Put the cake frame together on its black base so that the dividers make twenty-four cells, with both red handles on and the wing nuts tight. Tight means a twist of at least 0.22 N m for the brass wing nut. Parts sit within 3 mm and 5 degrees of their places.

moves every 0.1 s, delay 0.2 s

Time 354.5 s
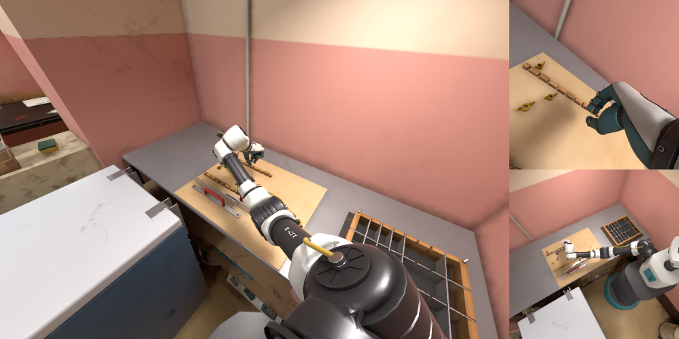C540 R497629420504600506554493584010t515535625i524559626m507559625r490540566l479539559e512606325 E455538

R487497500500480500500
R487498498500480500500
R487498497499479501500
R487498496499479501500
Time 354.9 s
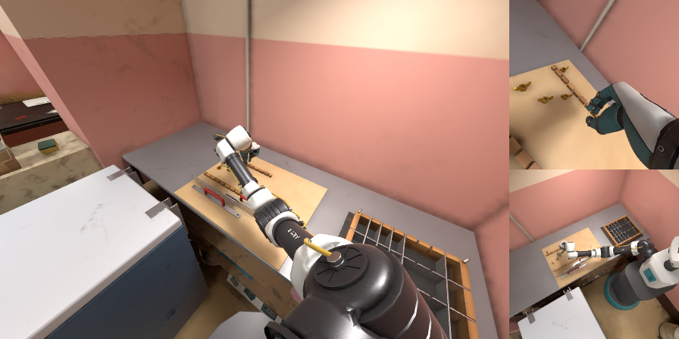C540 R491629421502600506524493597010t515535625i524559626m507559625r490540566l479539559e516608324 E455538

R487497494500480500500
R487499492500480500500
R487498491500480500500
R488497490499480500500
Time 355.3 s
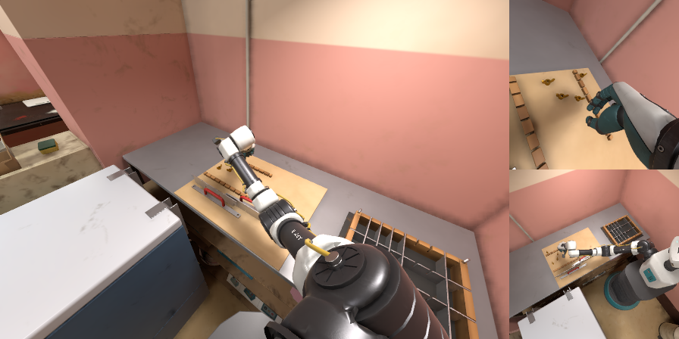C540 R486629420500600506499494600010t515535625i524559626m507559625r490540566l479539559e519609324 E455538

R489498488499480500500
R490498488500480501500
R490498487500480501500
R491498485499479500500
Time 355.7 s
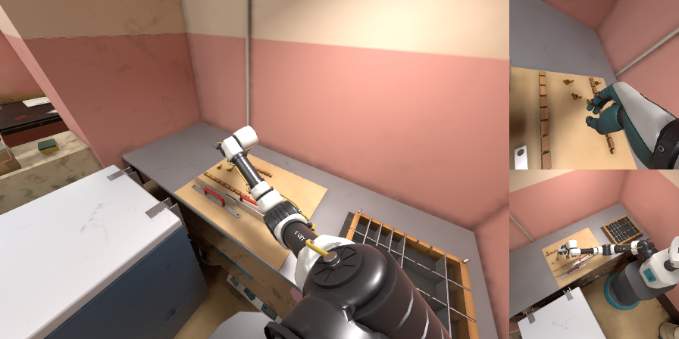C540 R481629417499600505471495595010t515535625i524559626m507559625r490540566l479539559e522610324 E455538

R492498484499480500500
R493497483500480500500
R494498482500480500500
R495498482500481500500
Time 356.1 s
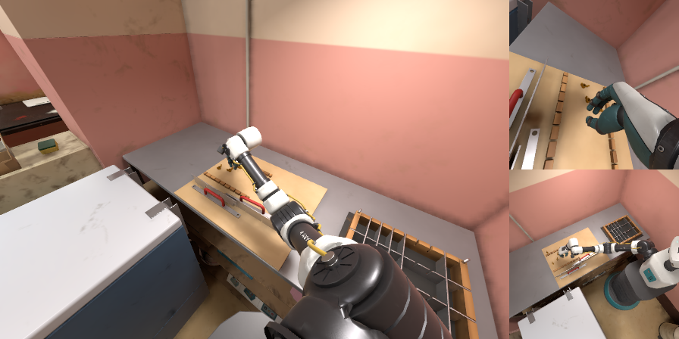C540 R477629411498600503444496583010t515535625i524559626m507559625r490540566l479539559e527610324 E455538

R497498488499488500500
R499498494499495500500
hold
R500498499
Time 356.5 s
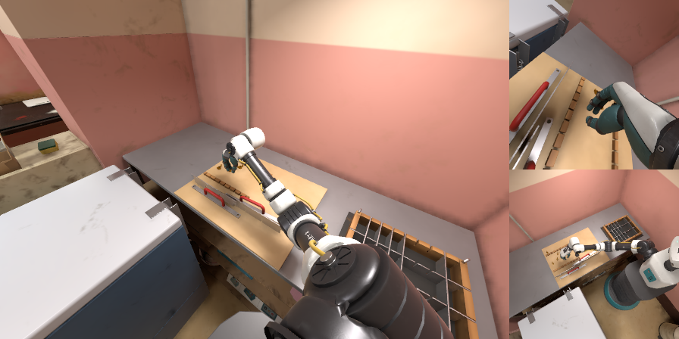C540 R475629405497600503426496567010t515535625i524559626m507559625r490540566l479539559e532610324 E455538

hold
hold
R499498491500492500500
R498498483500484500500
R499498479500480500500
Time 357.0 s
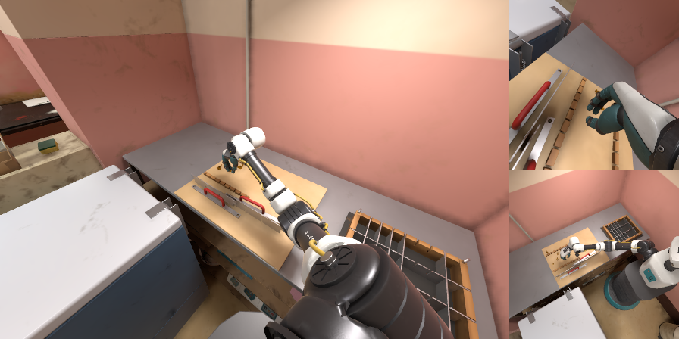C540 R475629405497600502425496566010t515535625i524559626m507559625r490540566l479539559e532610324 E455538

R500498478500480500500
R502498478500479499500
R503498478500479499500
R504498478499480500500
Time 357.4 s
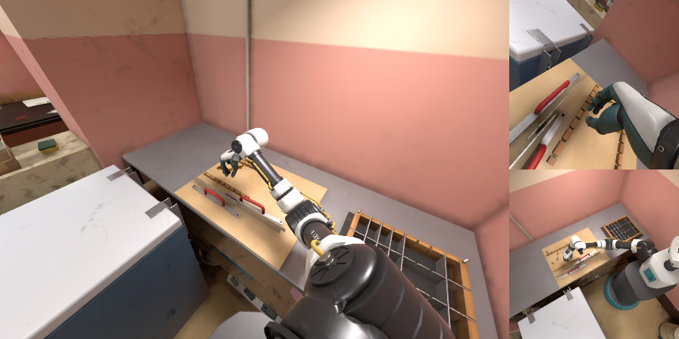C540 R474629397497600501410497543010t515535625i524559626m507559625r490540566l479539559e537609324 E455538

R505498477499480500500
R506498478500480500500
R508498478500479499500
R510498478500480500500
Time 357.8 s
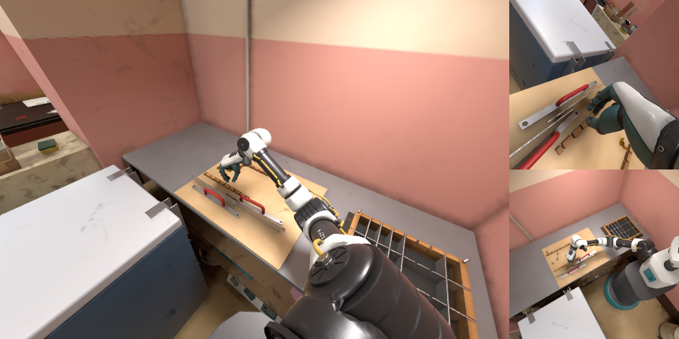C540 R476629388498600501401498515010t515535625i524559626m507559625r490540566l479539559e544607325 E455538

R511498478499480500500
R513498478499480499500
R513498479500480499500
R514498480500480500500
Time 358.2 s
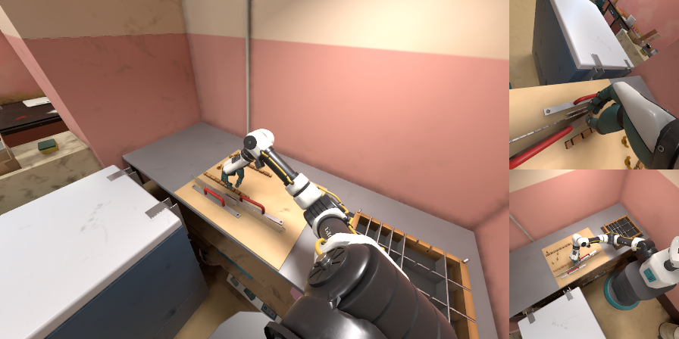C540 R480629380498600500401498486010t515535625i524559626m507559625r490540566l479539559e550604325 E455538

R516498481500479500500
R517498482500479499500
R518499482500480499500
R519499483500480499500
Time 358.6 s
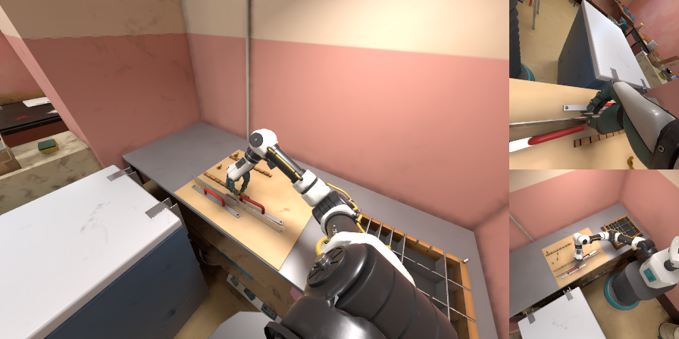C540 R487628372499600500409499458010t515535625i524559626m507559625r490540566l479539559e555600325 E455538

R520498484500480500500
R520498485500480500500
R520500486500481499500
R517510489500484499500
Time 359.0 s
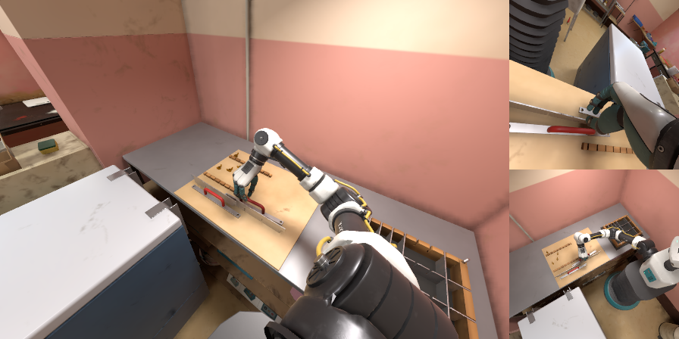C540 R495629366499600500425500434010t515535625i524559626m507559625r490540566l479539559e560597325 E455538

R512519492499489499500
R506515495499494500500
R501505497500498500500
hold
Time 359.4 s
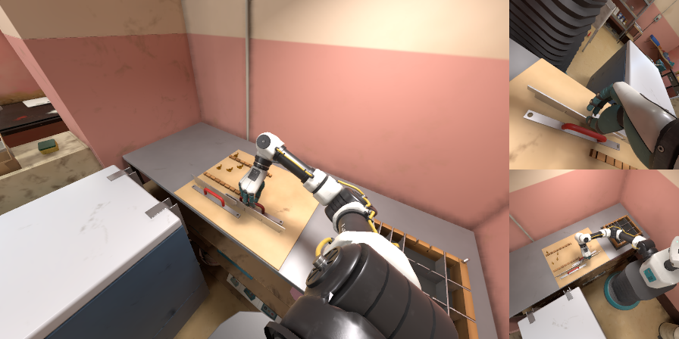C540 R501634362500600500440500420010t515535625i524559626m507559625r490540566l479539559e563596324 E455538

hold
hold
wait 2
R499499500
hold
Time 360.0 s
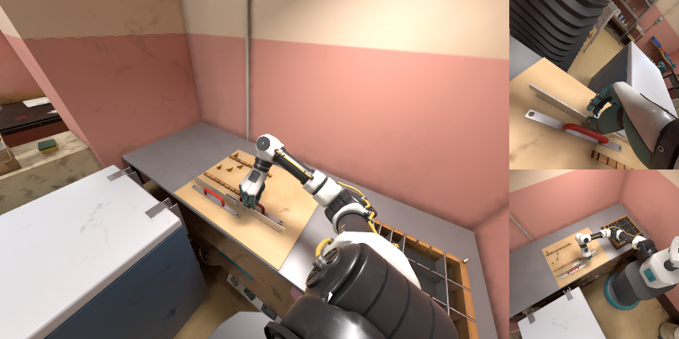C540 R501634362500600500440500420010t515535625i524559626m507559625r490540566l479539559e563597324 E455538

hold
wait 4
R498503498
R497507497500499500500
R497509496
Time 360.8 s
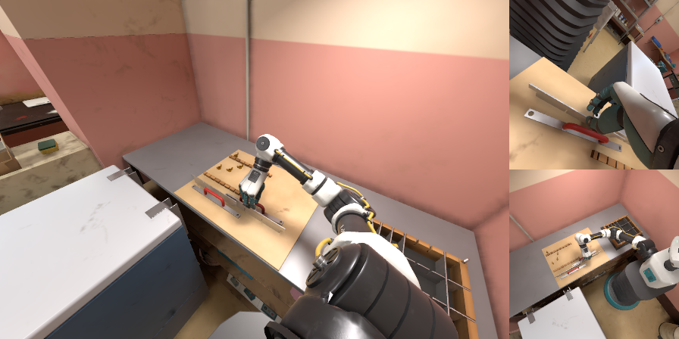C540 R501635362500600500440500420010t515535625i524559626m507559625r490540566l479539559e562597324 E455538

R498508496
R498505497
R499502499
R499504499
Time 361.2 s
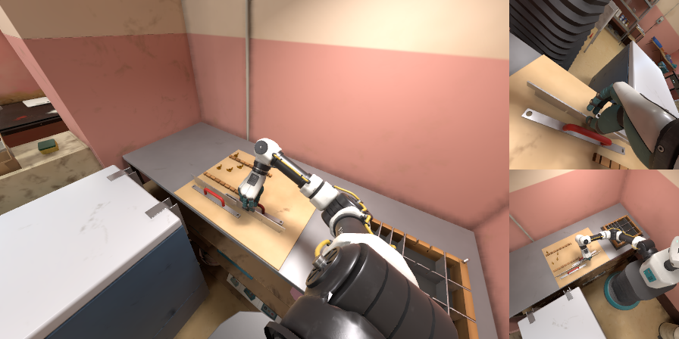C540 R500638361500600500441500419010t515535625i524559626m507559625r490540566l479539559e561600323 E455538

R500509499
R500512499
R500511499
R500507499
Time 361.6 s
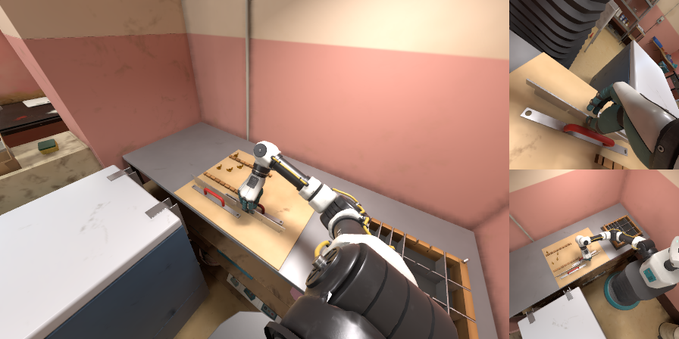C540 R500641361500600500441500419010t515535625i524559626m507559625r490540566l479539559e560602322 E455538

hold
hold
Rt500505500i500493500m500494500
hold
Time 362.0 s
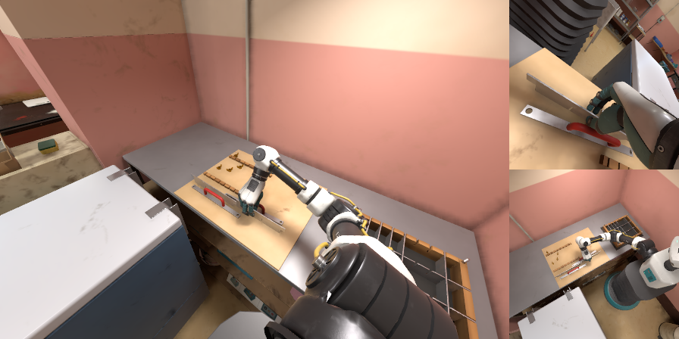C540 R500645361500600500441500419010t515535625i524559626m507559625r490540566l479539559e559604321 E455538

Rt500505500i500493499m500494500
Rt500501500m500499500
Rt500506497i499496498m499498498r500500499l500500499
Rt501509497i498495498m499497498r500500497l501500497
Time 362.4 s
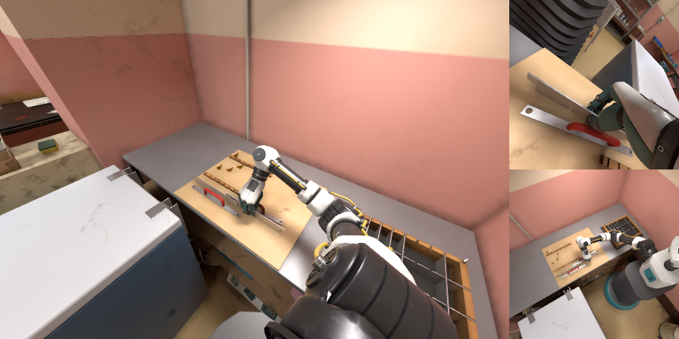C540 R500645361500600500441500419001t515538625i524553626m507554626r490540566l479539559e559604321 E455538

hold
R499498498r500500497l501501497
Rr500500497
Rm500496498l500500498
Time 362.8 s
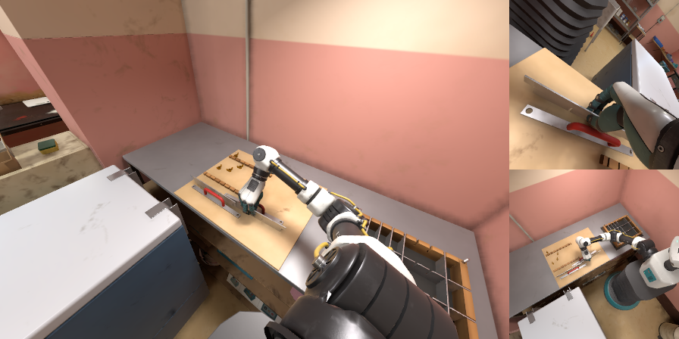C540 R500645361500600500441500419000t515539624i524552626m506554625r490540563l479539557e559604321 E455538

R500498499r500500497l500500498
hold
hold
R500498499500501500500m500497499r499501499l500501499
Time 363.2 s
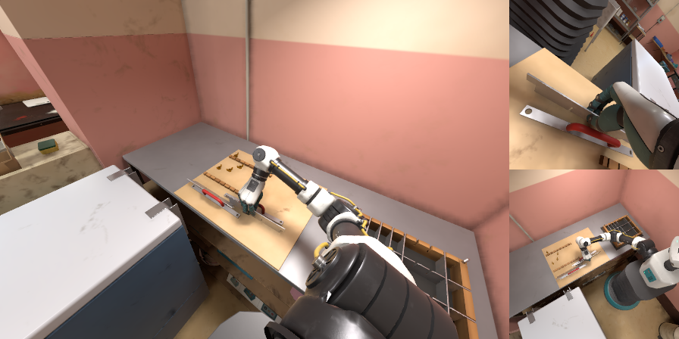C540 R500645361500600500441500419000t515539625i524553626m506553625r491540560l479539554e559604321 E455538

R500498499500503500500
R500496499500503500500
R499495499r500501499l500501499
R499492499
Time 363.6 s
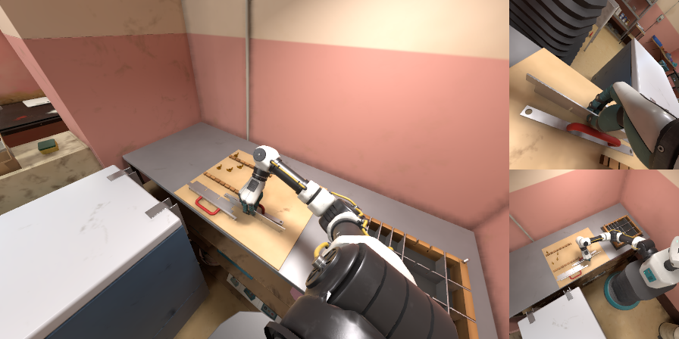C540 R500645361500600500439500420000t515539625i524552626m506553625r490541558l479541553e560603321 E455538

R499488499
R500482499
R500477499
R500470498
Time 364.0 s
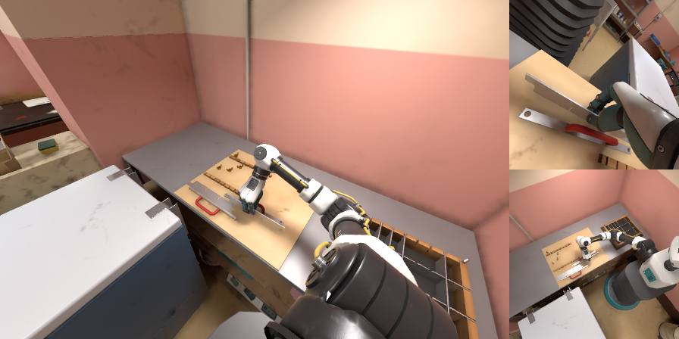C540 R500642361500600500438500421000t515539625i524552626m507553626r490541558l478541552e561602322 E455538

R500464499
R500461499
R500462499
R499475498
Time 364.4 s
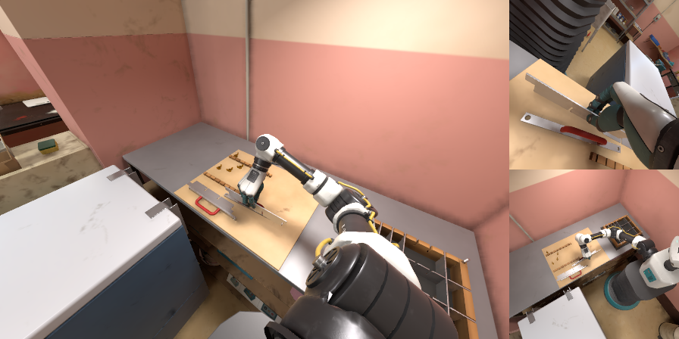C540 R500632361500600500438500421000t515539625i524552626m507553626r490542558l478541552e564596324 E455538

R499489499
hold
R500498499
hold
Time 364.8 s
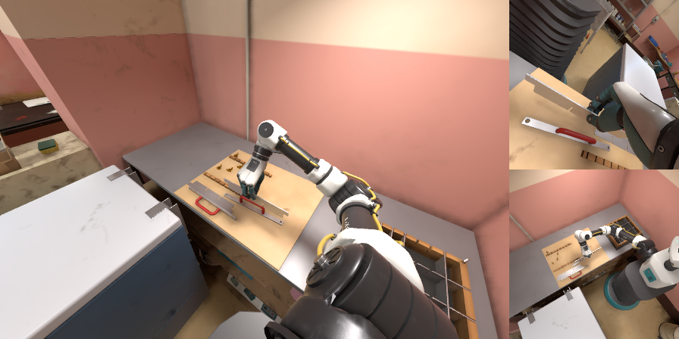C540 R500622361500600500439500421000t515539625i524552626m507553626r490542558l478541552e565590327 E455538

hold
B500500499
B501502493
B501505484
B502507475
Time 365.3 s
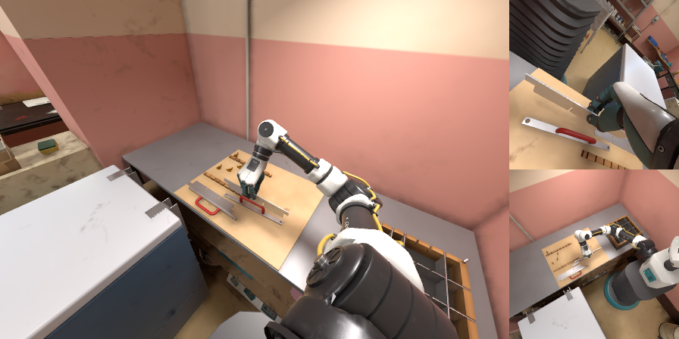C540 R500621361500600500438500421000t515539625i524552626m507553626r490542558l478541552e565590327 E455538

B502509467
B503512458
B504514450
B505516443
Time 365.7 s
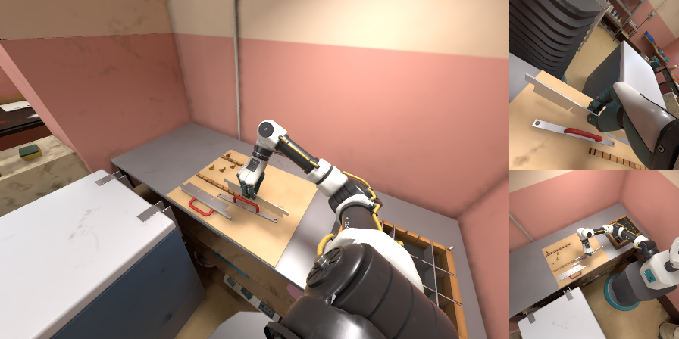C540 R499621361500600500439500421000t515539625i524552626m507553626r490542558l478541552e565590327 E455538

B506518437
B506519431
B506520426
B507521422
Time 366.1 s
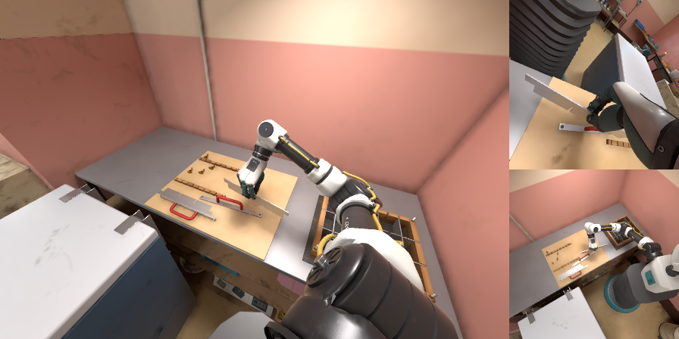C540 R499621361500600500438500421000t515539625i524552626m507553626r490541558l478541552e564590327 E455538

B507523419
B507523418
B507523417
B508523417
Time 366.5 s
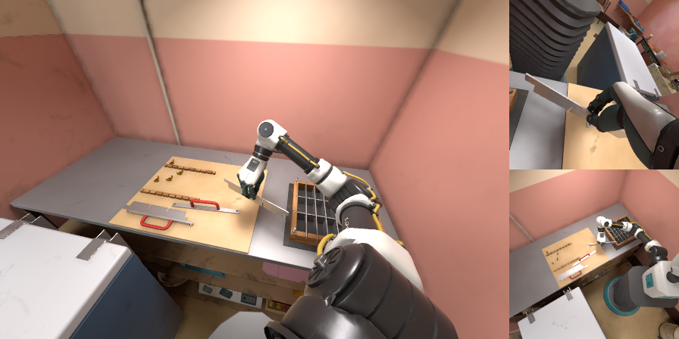C540 R499621361500600500438500421000t515539625i524552626m507553626r490542558l478541552e564590327 E455538

B508523417
Rt500508497i500496499m499496498r500501500 B508522419
B507522421
B506521425
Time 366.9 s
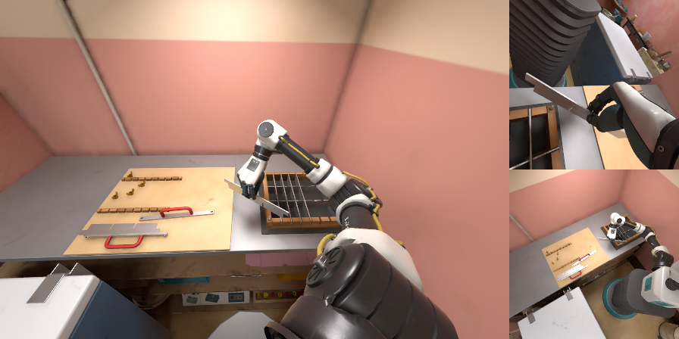C540 R500621361500600500438500421000t515539625i524552626m507553626r490542558l478541552e565590327 E455538

B506519430
B506517436
B505516443
B504515449
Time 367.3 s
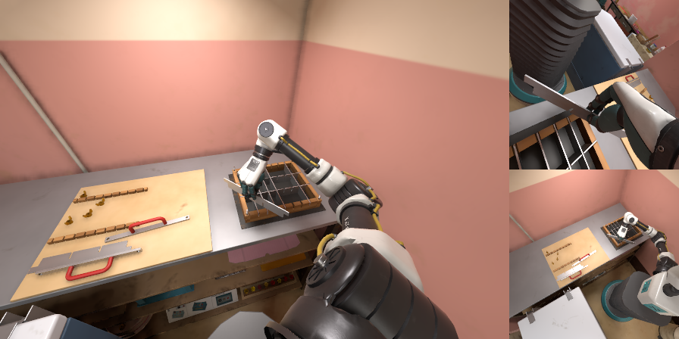C540 R500621361500600500438500421000t515539624i525552626m506553625r490542558l478541552e565590327 E455538

B503512456
B503510464
B502507473
B501505481
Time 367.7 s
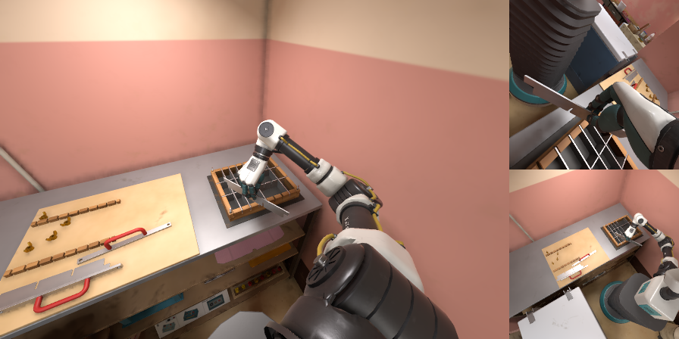C540 R500621361500600500438500421000t515539624i525552626m506553625r490542558l478541552e566590326 E455538

B501503490
hold
hold
hold
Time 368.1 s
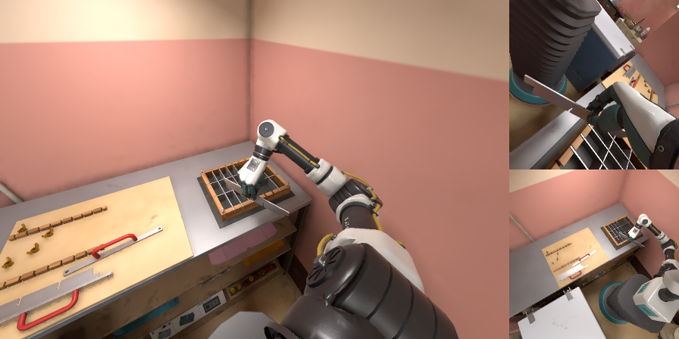C540 R500621361500600500438500421000t515539624i525552626m506553625r490542558l478541552e565590327 E455538

hold
R498498499500501500500
R491498504500508500500
R483498510500515500500
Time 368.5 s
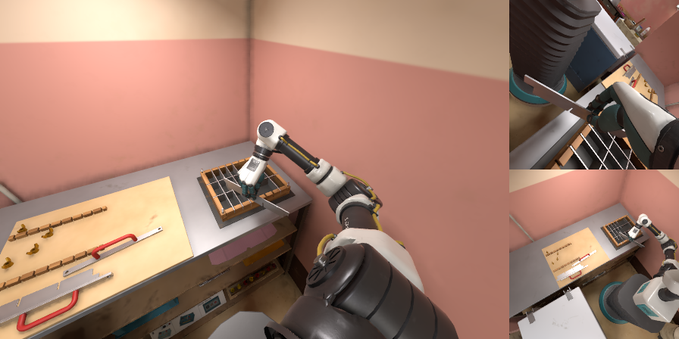C540 R500622361500600500438500421000t515539624i525552626m506553625r490542558l478541552e565590327 E455538

R479498513500519500500
R478498514500520500500
R479498515500520501500t501508498m500496498
R480498516501520501500i498495498
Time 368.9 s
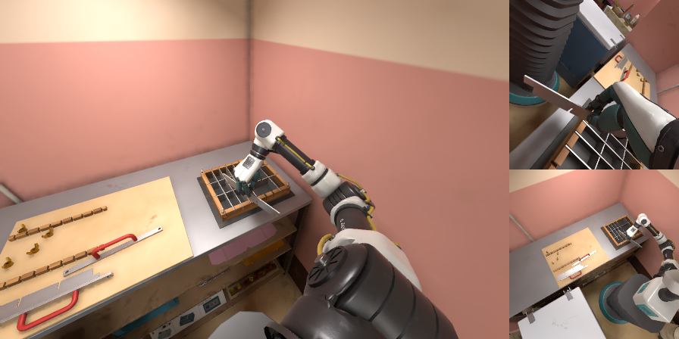C540 R494621365500600499426499433000t515539624i525552626m506553625r490542558l478541552e561594327 E455538

R482498516501520500500
R483498517501520500500
R483498518500520501500
R485498518501520501500
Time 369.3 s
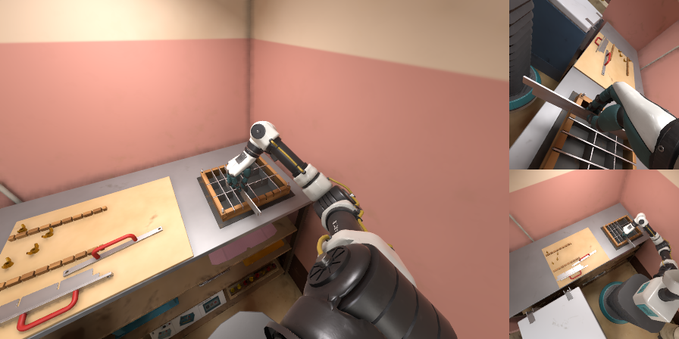C540 R486621371499600499410499457000t515538625i524551626m506553625r490542558l478541552e555598327 E455538

R486498518501520500500
R487498519501520500500
R489498520501520501500
R490497520501520501500
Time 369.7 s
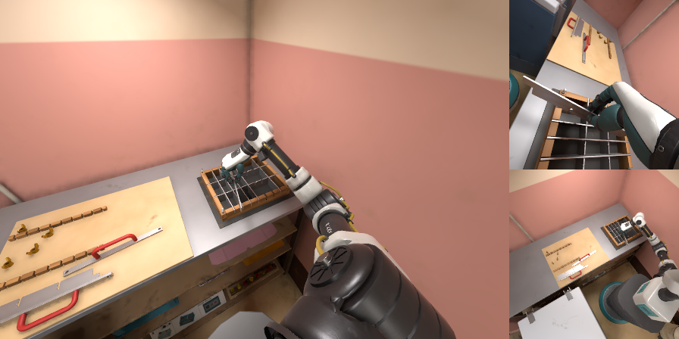C540 R480622380498600500401498484000t515538625i524552626m506553625r490542558l478541552e549601327 E455538

R492498520501520500500
R493498520500520500500
R494498520501520500500
R495497520501520500500
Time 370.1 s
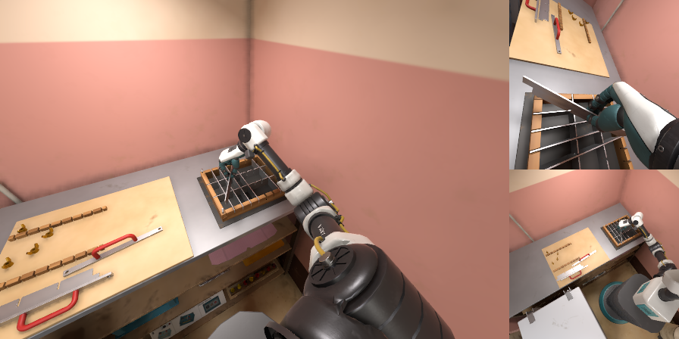C540 R476621388498600501401498513000t515538625i524552626m506553625r490542558l478541552e542604327 E455538

R497497520501520500500
R498498519501520500500
R499498518501519500500
R501498519501520500500
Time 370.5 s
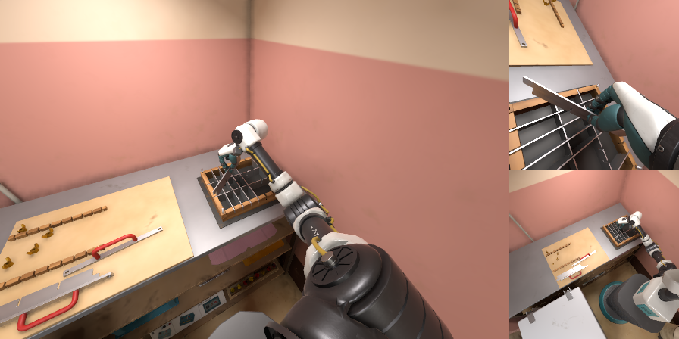C540 R474621397498600501408498540000t515538625i524552626m506553625r490542558l478541552e536606327 E455538

R502498518501520500500
R503497517501520500500
R504497516501520500500t502509497i499496499
R505497515501518500500
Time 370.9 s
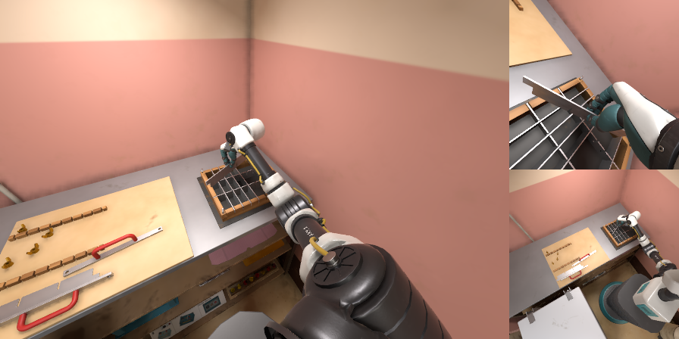C540 R474621406498600502423497564000t515538625i524552626m506553625r490542558l478541552e529607327 E455538

R504498509501512500500
hold
hold
hold
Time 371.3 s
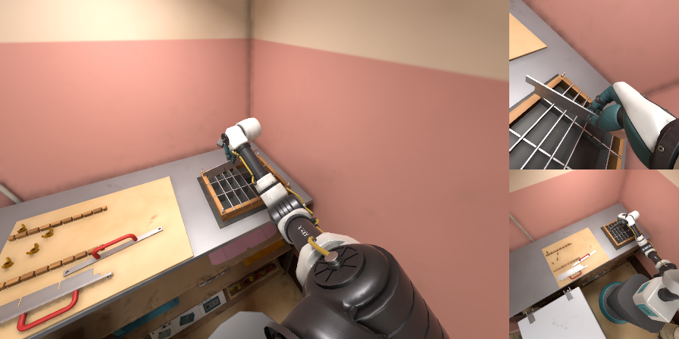C540 R476621412498600503441496581000t515539624i524552626m506553625r490542558l478541552e525606327 E455538

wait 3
R500498498
hold
hold
R503497504500508500500
R506497510500516500500
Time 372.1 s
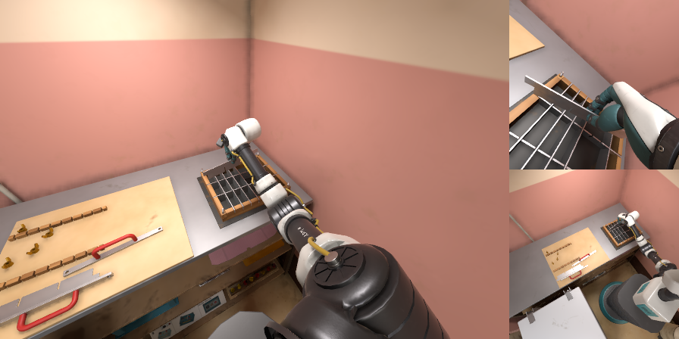C540 R476621412499600504441496581000t515539624i524552626m506553625r490542558l478541552e525607326 E455538

R508497513500520500500
R509498512501520500500
R510498511501520500500
R511498509501520500500
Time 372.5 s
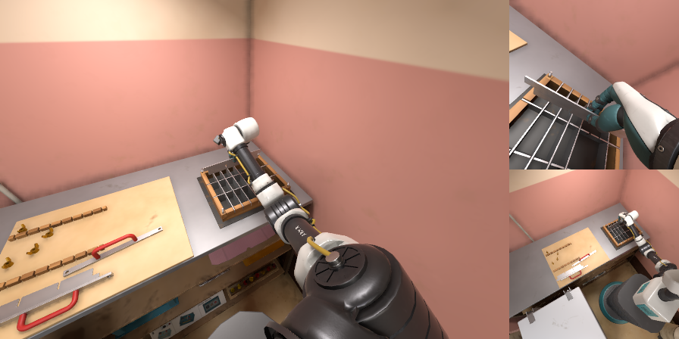C540 R478621416499600504457496590000t515539624i524552626m506553625r490542558l478541552e521606327 E455538

R512497508501520500500
R512497506501520499500
R511497505501520499500
R512498504500520500500
